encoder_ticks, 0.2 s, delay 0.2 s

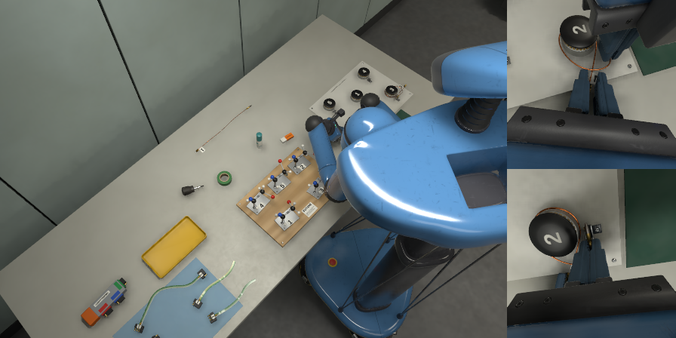R joints -29 16 81 0 -97 -97, 479 8 20, 0 0 -100, -80 -60 0, 5. L joints 2 4 85 47 -82 96, 488 70 24, 14 -72 -68, -98 -20 0, 13. Torso joints 736. Base. Camera -479 580 1608, 48 -5 -88, -15 -99 -3
1713,2234,2965,2044,946,940,5,2072,2088,3018,2578,1110,3136,13,736,0,0,2048

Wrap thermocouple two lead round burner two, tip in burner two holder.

1712,2233,2964,2044,948,941,20,2072,2088,3019,2578,1109,3137,13,736,0,0,2048
